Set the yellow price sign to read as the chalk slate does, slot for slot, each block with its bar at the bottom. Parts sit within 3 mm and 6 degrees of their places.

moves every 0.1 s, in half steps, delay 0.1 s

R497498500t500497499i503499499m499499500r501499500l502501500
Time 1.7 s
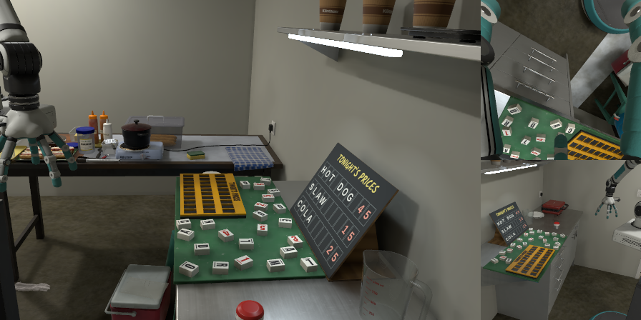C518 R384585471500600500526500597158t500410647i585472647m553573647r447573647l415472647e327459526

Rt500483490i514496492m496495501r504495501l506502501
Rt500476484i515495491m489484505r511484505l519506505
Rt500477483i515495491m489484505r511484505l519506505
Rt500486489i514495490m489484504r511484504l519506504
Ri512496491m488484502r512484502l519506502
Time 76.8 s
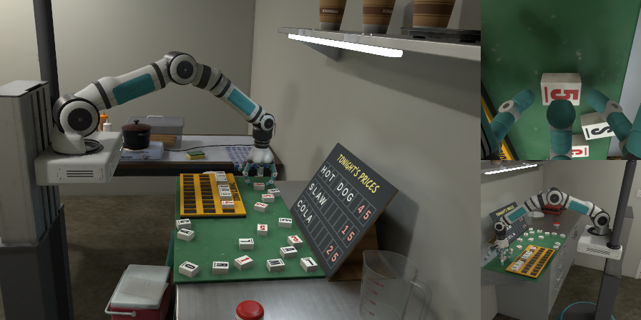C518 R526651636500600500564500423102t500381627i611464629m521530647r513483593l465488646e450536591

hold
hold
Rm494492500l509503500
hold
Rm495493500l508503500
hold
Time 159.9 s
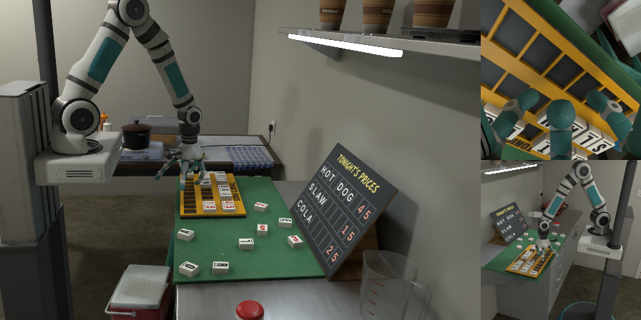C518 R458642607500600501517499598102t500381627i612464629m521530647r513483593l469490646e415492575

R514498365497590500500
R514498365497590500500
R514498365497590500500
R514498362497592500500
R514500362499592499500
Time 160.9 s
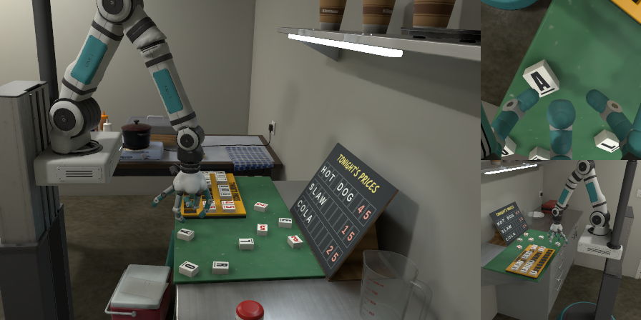C518 R468641534500600501594501466102t500381627i612464629m521530647r513483593l469490646e419490542

R515498364497590500500
R515498366497590500500
R514502379497580500500
R512506396497568500500
R509512423497550500500
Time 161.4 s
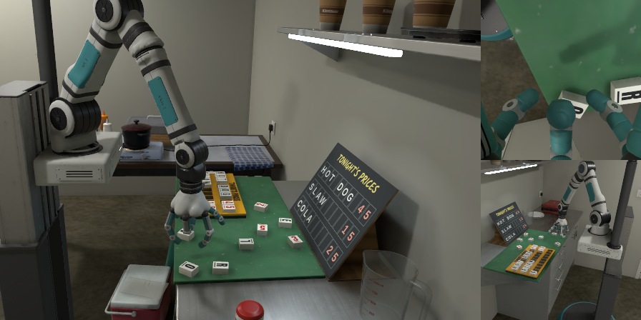C518 R472642498500600501537501407102t500381627i612464629m521530647r513483593l469490646e422495526

R504518452497532500500
R502512477499516499500
hold
hold
hold
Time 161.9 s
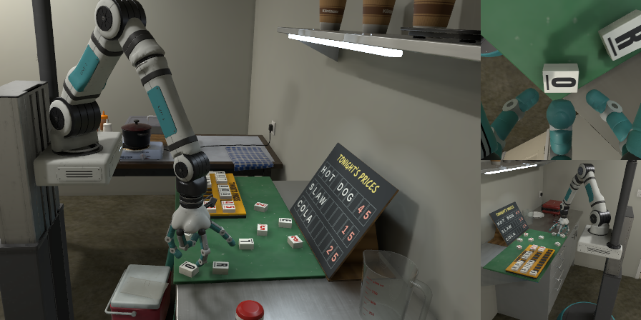C518 R474645486500600500510500401102t500381627i612464629m521530647r513483593l469490646e425499519

hold
hold
R499498501
R497498503
hold
hold
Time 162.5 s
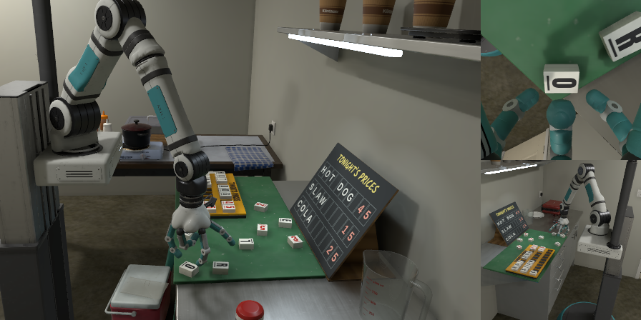C518 R474645486500600500511500401102t500381627i612464629m521530647r513483593l469490646e424499519

hold
R499514501
R496528502
R496530502
R497522500
hold
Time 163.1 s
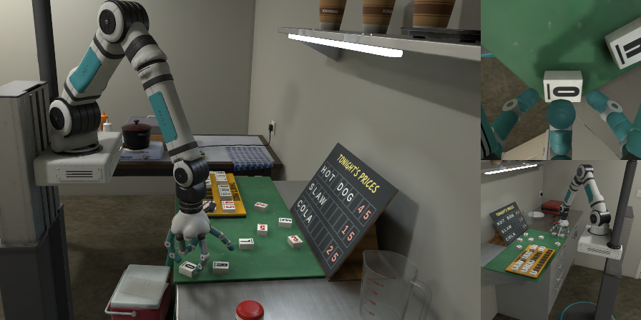C518 R473650486500600500511500401102t500381627i612464629m521530647r513483593l469490646e427502518

hold
R497498500
hold
Rm494492500l506502500
hold
hold
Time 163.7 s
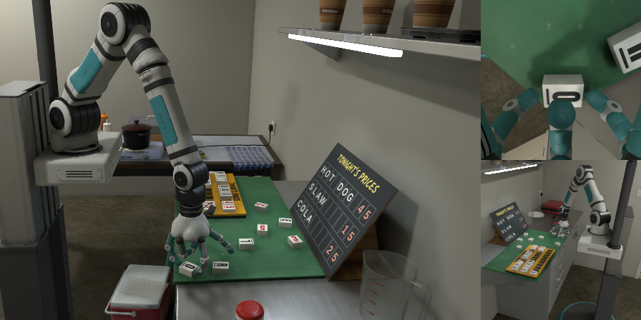C518 R473651486500600500511500401101t500381627i612464629m520528647r513483593l470490647e428503517

R499498501m497496500
Rm496494499l504502500
Rm495492497l505503499
Rm494490496l507504498
Rm492490494l508505496
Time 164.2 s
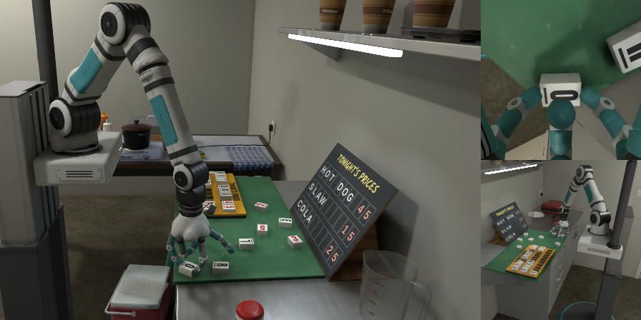C518 R474651486500600500511500401096t500381627i612464629m517522648r513483593l473491648e428502517

Rm491491494l510506495
Rm489493494l511507494
hold
hold
R497478500
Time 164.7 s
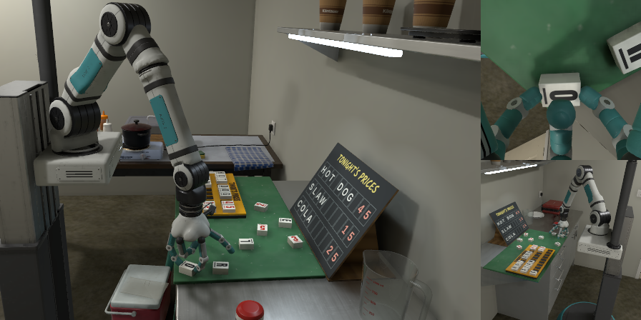C518 R474651486500600500511500401095t500381627i612464629m517521647r513483593l473491647e428503517

R497456503
R498446511500498500500
R496450521
R496468516
hold
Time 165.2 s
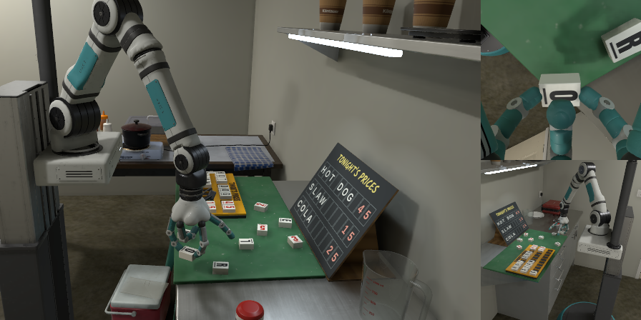C518 R473640489500600500512500401096t500381627i612464629m517521647r513483593l473491647e422497522

hold
hold
hold
hold
R495498526500496500500
R492498553500494500500
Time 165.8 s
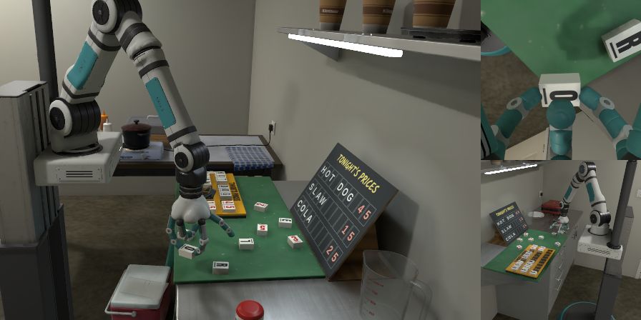C518 R473640489500600500511500401096t500381627i612464629m517521647r513483593l473491647e421496523

R490498584500490500500
R488498609500488500500
R484498625500486500500
R483498632500484500500
R482498634501484499500
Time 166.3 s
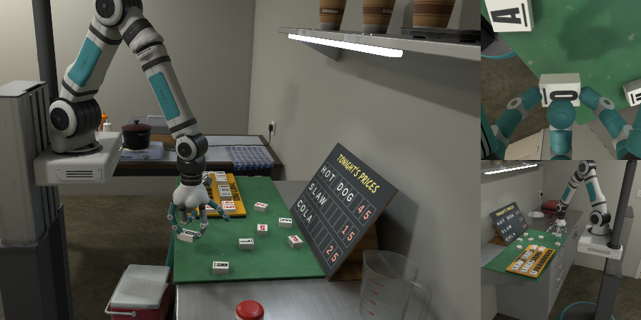C518 R470640514500600500521500402096t500381627i612464629m517521647r513483593l473491647e419492534

R482498634503486500500
R485498634503486500500
R485500634503484500500
R485500634503484500500
R485498634503486500500
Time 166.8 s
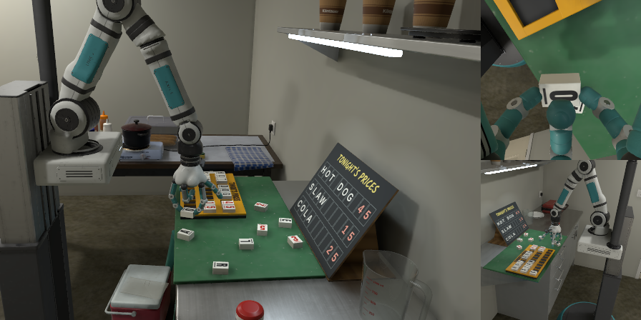C518 R465640551500600499535499406096t500381627i612464629m517521647r513483593l473491647e416488550

R485498634503486500500
R485498634503484500500
R485498634501484501500
R485498634501486501500
R485498634503486500500
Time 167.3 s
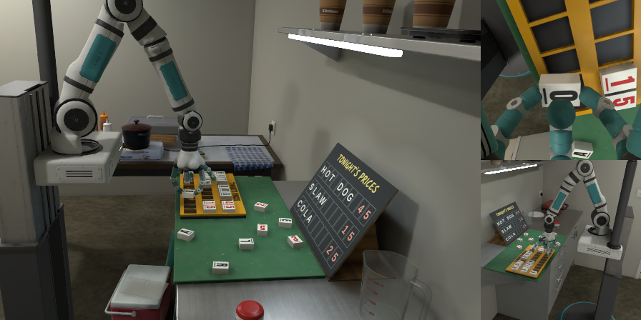C518 R461640588500600499548499412096t500381627i612464629m517521647r513483593l473491647e414489566

R486498632503484500500
R486498632503484500500
R486500632503486500500
R487502619503486500500
R489504599503488500500
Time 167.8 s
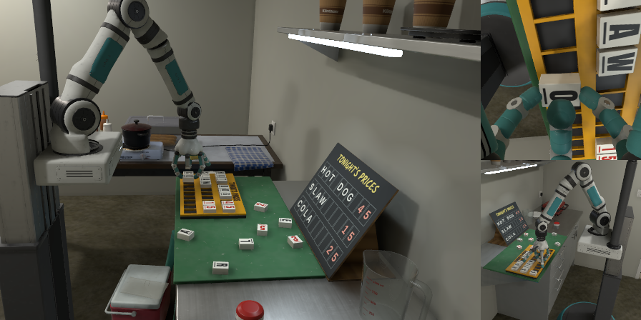C518 R456640624500600499560499420096t500381627i612464629m517521647r513483593l473491647e414494583

R493506572501492501500
R495508547501496501500
R496504521503498500500
hold
R499498499
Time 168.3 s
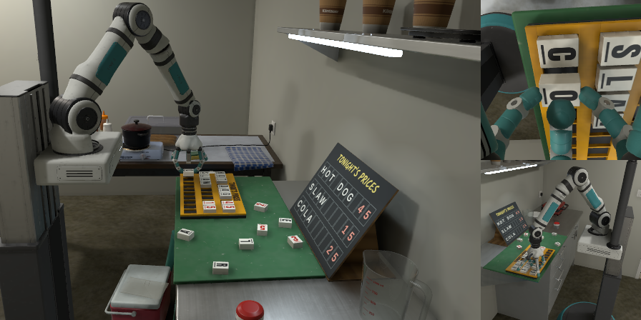C518 R454642642500600499565500424096t500381627i612464629m517521647r513483593l473491647e414500592

hold
hold
hold
R498498496
hold
R498496496
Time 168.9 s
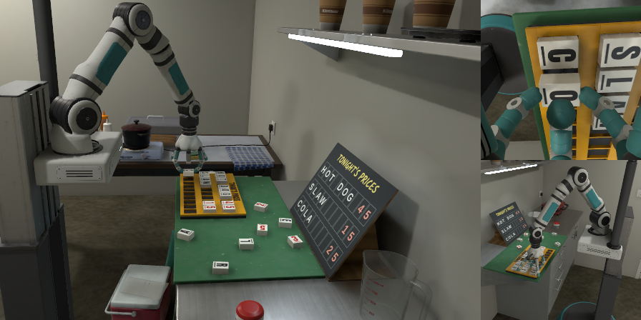C518 R454642642500600500565500424096t500381627i612464629m517521647r513483593l473491647e414500592

hold
hold
hold
R498508496
R498518496500498500500
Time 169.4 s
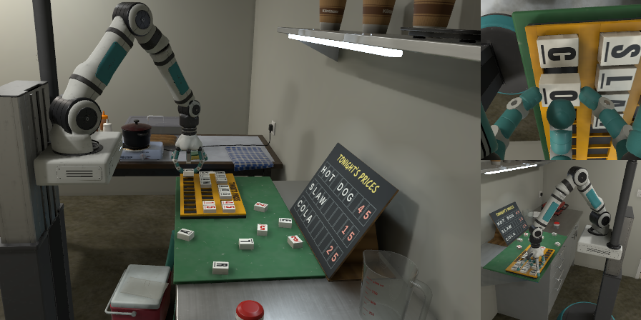C518 R454642642500600500565500424096t500381627i612464629m517521647r513483593l473491647e414499592

R498522496
R498518496
R497512497
R499508499
hold
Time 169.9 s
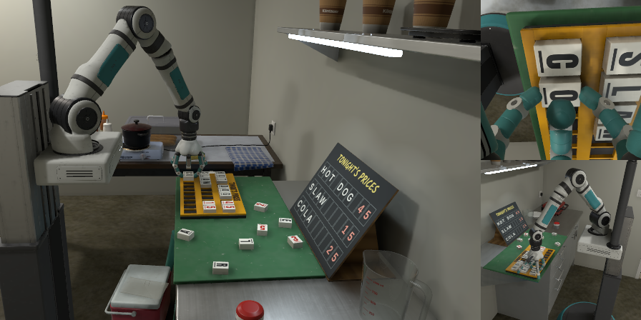C518 R454647642500600500566500425096t500381627i612464629m517521647r513483593l474491647e416502594

hold
hold
Rm503504500l491497500
Rm505507500l492497499
Rm506508500l493498498
Rm504505500l493498500
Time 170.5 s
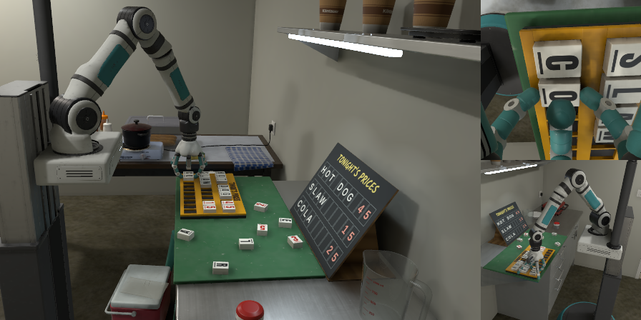C518 R454648642500600500566500425098t500381627i612464629m518524646r513483593l469489646e416502595

Rm499500500l497500501
Rm497497500l499500501
Rl501501501
hold
Rm500500501
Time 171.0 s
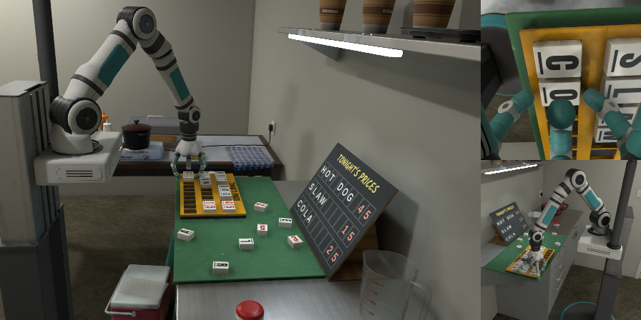C518 R454648642500600500566500425099t500381627i612464629m519526646r513483593l464488647e416502595

Rm500501500l501500500
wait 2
R497478497
R498460496
R504464487
R509480473
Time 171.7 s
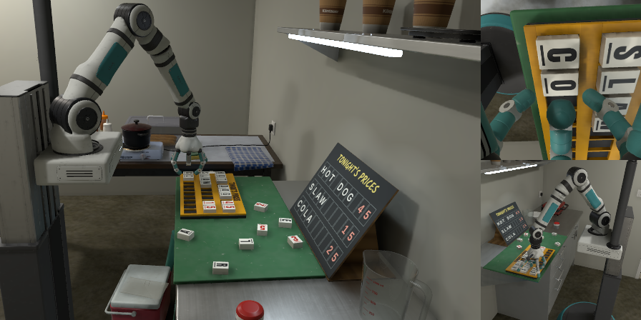C518 R454643641500600500566500425099t500381627i612464629m519526646r513483593l465488647e415500593

R521492448
R534496425
R545498399
R551498384
R554498375
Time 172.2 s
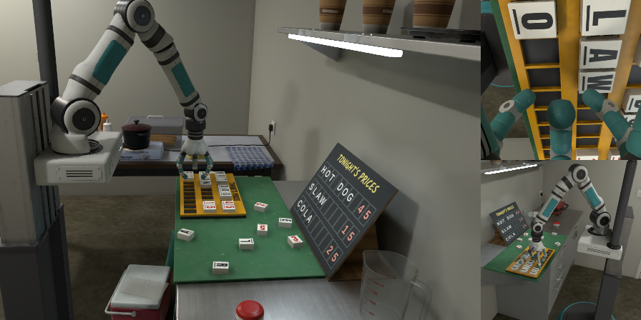C518 R464642622500600500566501425099t500381627i612464629m519526646r513483593l465488647e417497584

R554498375
R554498375
R555498376
R555498376
R555500376
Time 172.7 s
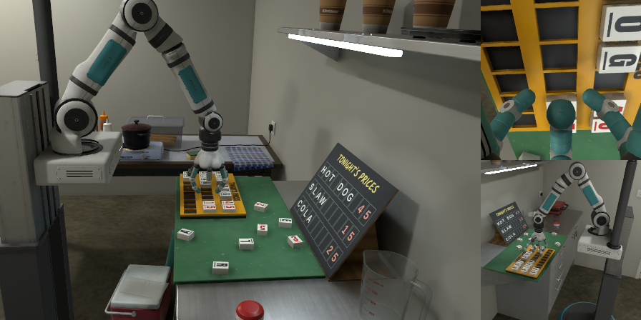C518 R479641589500600501566501425099t500381627i612464629m519526646r513483593l465488647e424495568

R557498375
R557498375
R555498376
R555498376
R555500374
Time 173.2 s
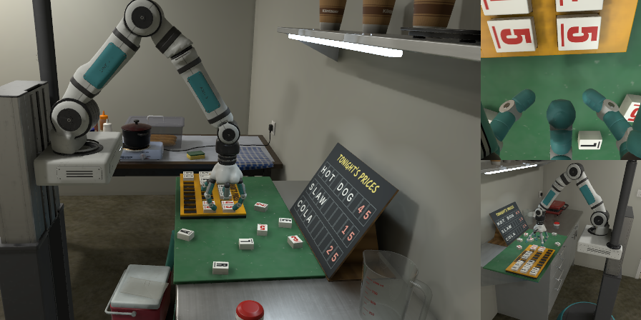C518 R495641555500600501566501425099t500381627i612464629m519526646r513483593l465488647e432498553

R555500376
R549502389
R541504407
R530512432
R518518457
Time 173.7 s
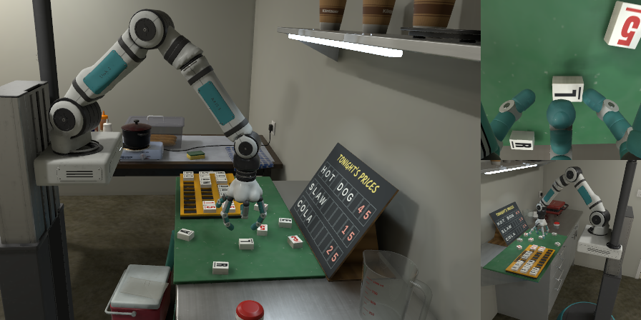C518 R509642526500600501566501425099t500381627i612464629m519526646r513483593l465488647e440505539

R508512480
hold
hold
hold
R499498499
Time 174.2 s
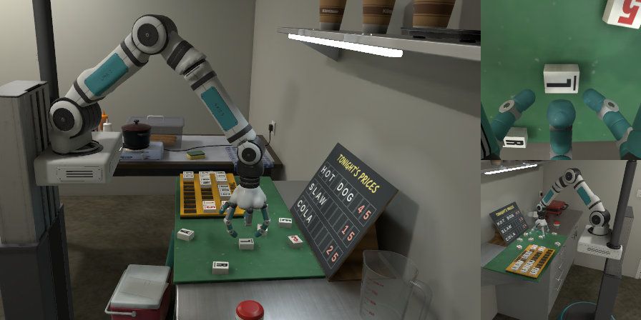C518 R511645522500600500566500425099t500381627i612464629m519526646r513483593l465488647e442508536

hold
R500506500
R503520500
R504528501
R500526500
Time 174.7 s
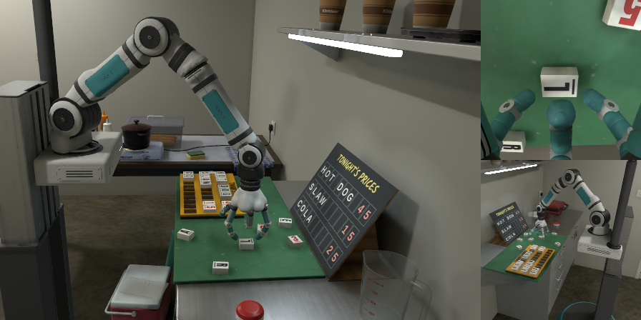C518 R512648522500600500566500425099t500381627i612464629m519526646r513483593l465488647e444510536

R499516499
R499506499
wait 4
R497498500
hold
hold
Rm497495500l510503500
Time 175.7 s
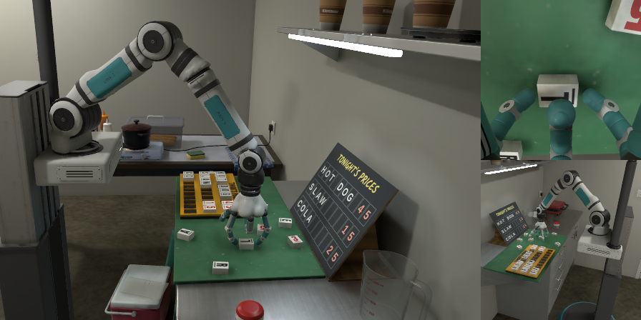C518 R512651522500600500566500425099t500381627i612464629m519526646r513483593l465488647e446512536

hold
hold
Rl505502499
Rm497497500l506503498
Rm495495499l508504497
Rm494494499l510505496
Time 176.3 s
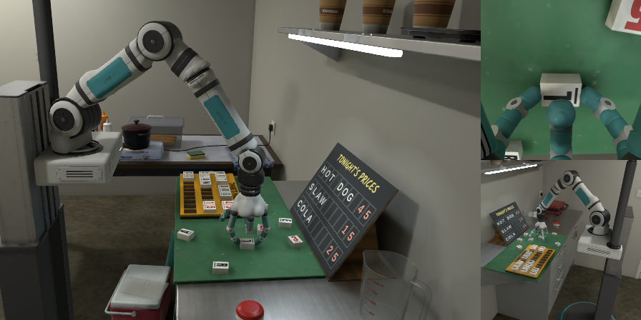C518 R512651522500600500566500425096t500381627i612464629m517523647r513483593l473491648e446512536

Rm493493497l511506494
Rm492493496l511507494
Rm491493495
hold
hold
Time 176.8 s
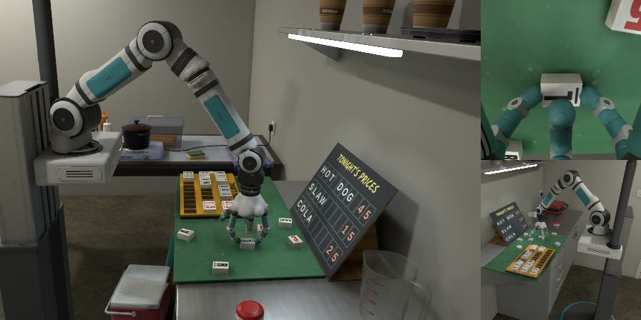C518 R512651522500600500566500425096t500381627i612464629m517523648r513483593l474491647e446512536

R499478501
R497456503
R492446509500492500500
R488450516500486500500
R492468512500490500500
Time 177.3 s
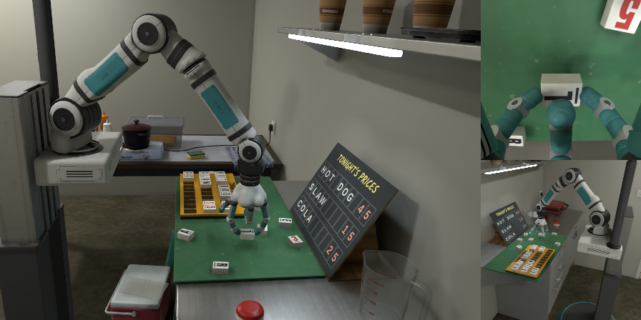C518 R511642524500600500569500428096t500381627i612464629m517523648r513483593l474491647e442507537

hold
hold
hold
R489498517500484500500
R479498540500466500500
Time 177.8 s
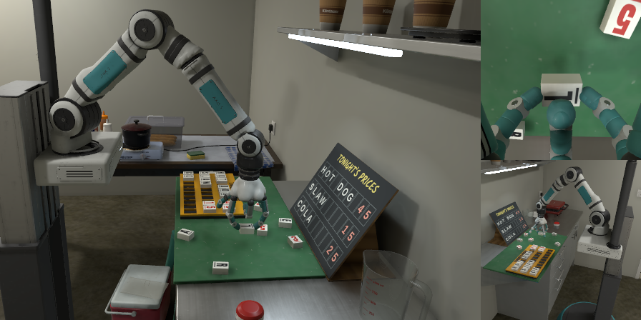C518 R511640525500600500572500431096t500381627i612464629m517523648r513483593l474491647e440505538

R467498565500446500500
R456498582500430500500
R451498594500420500500
R448498599500414500500
R447498601501412501500
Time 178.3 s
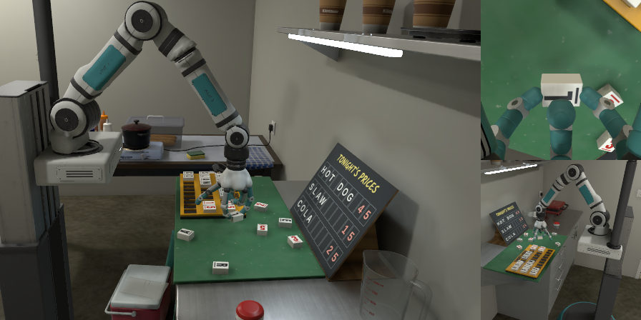C518 R500640546500600499599500485096t500381627i611464629m517523648r513483593l474491647e435500547

R447498601501412501500
R448498599503414500500
R447498598503414500500
R445498600501412501500
R447498601500412500500
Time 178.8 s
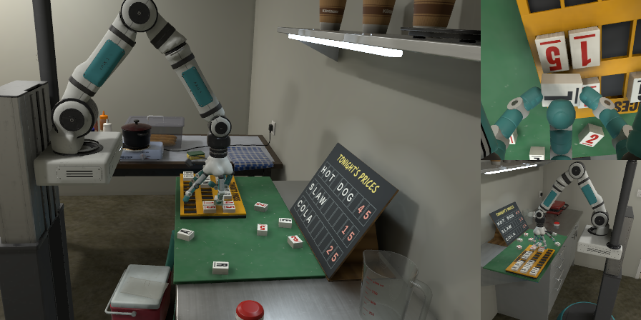C518 R485640574500600500577500564096t500381627i612464629m517523648r513483593l474491647e427495559

R448500599500414500500
R448498599501414501500
R448498599501412501500
R447498598501412501500
R447498598503414500500
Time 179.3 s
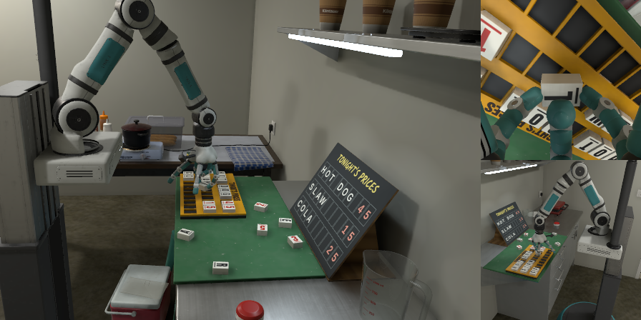C518 R470640602500600499503501600096t500381627i612464629m517523648r513483593l474491647e420494572

R450498598503416500500
R453500588501422501500
R460504572501434501500
R471508552501452501500
R480508533501468501500
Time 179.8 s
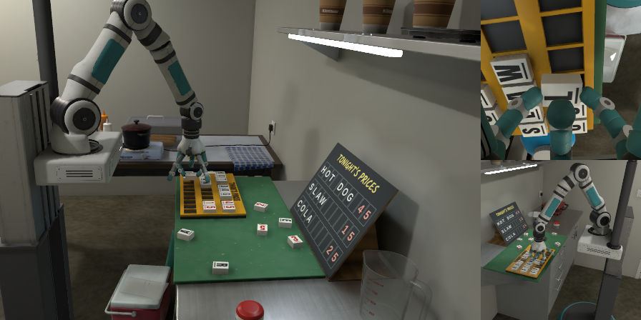C518 R458641626500600499437501577096t500381627i612464629m517523648r513483593l474491647e415495583

R489504515
R497500503503496500500
hold
hold
R497498497
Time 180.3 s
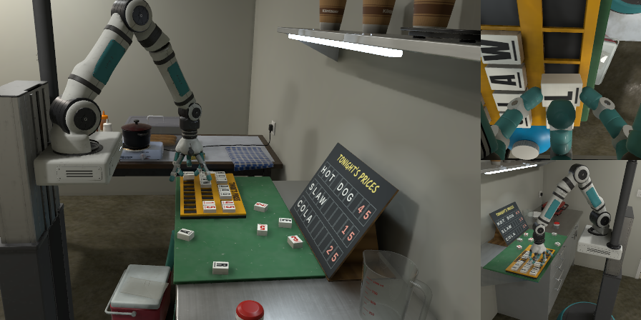C518 R456642629500600500429500570096t500381627i612464629m517523648r513483593l474491647e415496586

hold
R497504497
R498514496
R498518496500502500500
R498518496
R497516497
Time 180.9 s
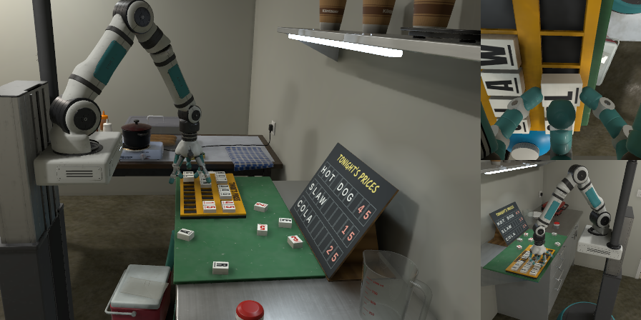C518 R456645629500600500429500571096t500381627i612464629m517523648r513483593l474491647e416498587

R499512499
R499506499
hold
hold
hold
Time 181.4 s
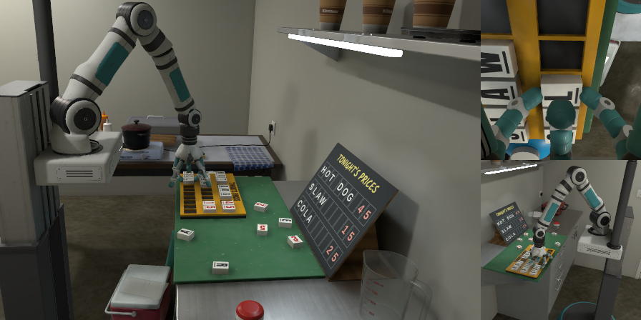C518 R456648629500600500429500571096t500381627i612464629m517523648r513483593l474491647e418499589

hold
R498498496
hold
hold
hold
Rm506508500l493498500
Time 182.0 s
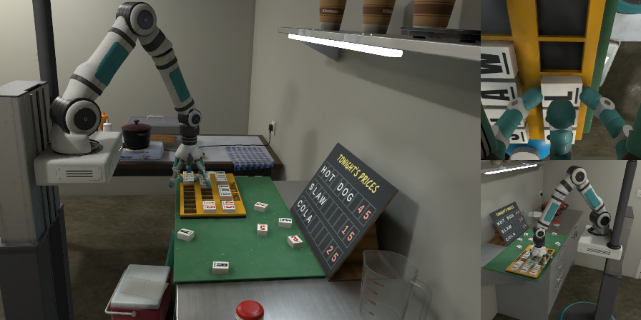C518 R456648629500600500429500571096t500381627i612464629m517523648r513483593l474491647e418499589

Rm505507499l491497500
Rm505507499
Rm503504500l496498500
Rm501501500l501500500
Rm499499500l503501500
